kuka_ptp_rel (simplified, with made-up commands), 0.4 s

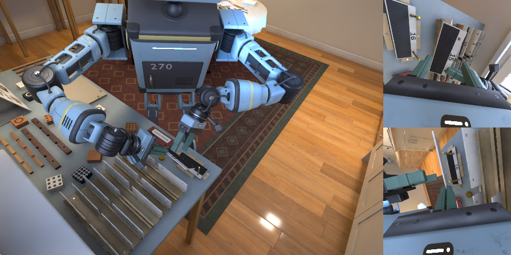R joints 105 39 -94 91 -46 57 -2, 485 -55 118, -26 75 -60, 44 -46 -77, 2. L joints 105 33 -89 120 51 -61 -41, 487 3 137, 45 -47 -76, 53 -55 65, 73. Torso joints 423. Base. Camera 993 -70 767, -69 14 -71, 12 99 8

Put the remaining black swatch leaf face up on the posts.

R: GRIP(0.0)
L: PTP_REL {A1 -0.29, A2 -0.91, A3 -1.61, A4 -2.07, A5 -0.97, A6 1.49, A7 -3.94}
